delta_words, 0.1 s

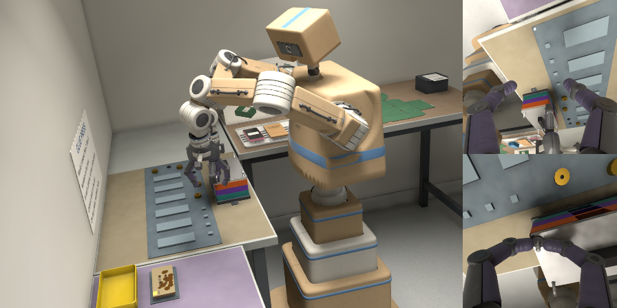R -141 728 1507, 0 100 0, 16 0 99, 11, tips 0 -16 130, 0 12 131. L -142 628 1294, 2 97 24, -99 0 10, 68, tips 0 43 146, 0 -42 147. Base. Camera 810, -5 39 92, 99 12 0

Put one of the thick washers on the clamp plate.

R left 1 up 11 away 1 tipaway 0 open 10t500494500i500507500 L right 0 tipaway 0 open 1t500501500i500500500 B500500500
